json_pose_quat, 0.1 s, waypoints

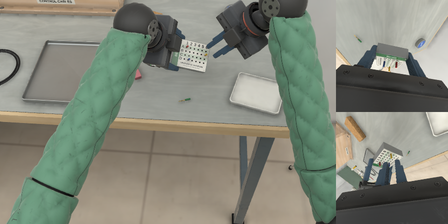R 779 -199 160, 50 32 -80, -81 -16 -57, 16. L 850 -134 126, 20 -55 -81, 57 -61 55, 69. Camera 300 187 754, 52 -27 -81, -51 -86 -5
{"right": {"position": [0.779, -0.199, 0.160], "rotation": [0.295, -0.755, 0.576, -0.107], "gripper": 0.016}, "left": {"position": [0.850, -0.134, 0.126], "rotation": [0.307, 0.897, 0.317, 0.001], "gripper": 0.069}}

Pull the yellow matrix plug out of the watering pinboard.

{"right": {"position": [0.784, -0.198, 0.154], "rotation": [0.294, -0.755, 0.576, -0.108]}, "left": {"position": [0.850, -0.133, 0.126], "rotation": [0.308, 0.897, 0.317, 0.001], "gripper": 0.059}}
